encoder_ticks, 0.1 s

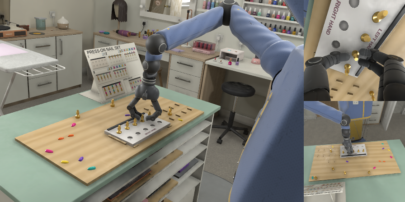R joints 116 46 -123 120 -68 6 144, 669 -262 839, 5 2 -100, 96 29 6, 21, tips 0 -23 158, 15 21 160, -15 21 160. Torso joints 572. Base. Camera 88 861 1443, 41 -83 -37, -88 -47 9
3365,2574,651,3414,1276,2115,3684,21,0,-23,158,15,21,160,-15,21,160,572,0,0,2048

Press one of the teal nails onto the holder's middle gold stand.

3384,2570,661,3418,1266,2138,3666,22,0,-22,158,15,21,160,-15,21,159,572,0,0,2048
